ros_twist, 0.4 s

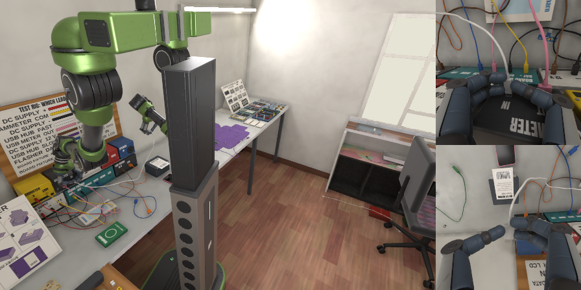R 340 -346 1101, 14 -7 -99, 25 97 -3, 9, tips 0 -13 128, 12 11 129, -12 14 131. L 580 33 939, -9 -21 -97, 38 89 -23, 5, tips 0 11 128, 12 -11 131, -12 -11 131. Base. Camera -456 710 1757, 28 -82 -50, -94 -33 2

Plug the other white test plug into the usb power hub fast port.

right_twist: {linear: {x: -0.001, y: 0.000, z: 0.000}, angular: {x: 0.00, y: 0.00, z: 0.00}}
right_gripper: {position: 0.000}
right_thumb: {thumb_x: 0.000, thumb_y: 0.000, thumb_z: 0.000}
right_index: {index_x: 0.000, index_y: 0.000, index_z: 0.000}
right_middle: {middle_x: 0.000, middle_y: 0.000, middle_z: 0.000}
left_twist: {linear: {x: 0.008, y: -0.003, z: 0.003}, angular: {x: 0.16, y: -0.07, z: 0.00}}
left_gripper: {position: 0.000}
left_thumb: {thumb_x: 0.000, thumb_y: 0.000, thumb_z: 0.000}
left_index: {index_x: 0.000, index_y: 0.000, index_z: 0.000}
left_middle: {middle_x: 0.000, middle_y: 0.000, middle_z: 0.000}
cmd_vel: {linear: {x: 0.000, y: 0.000}, angular: {z: 0.000}}
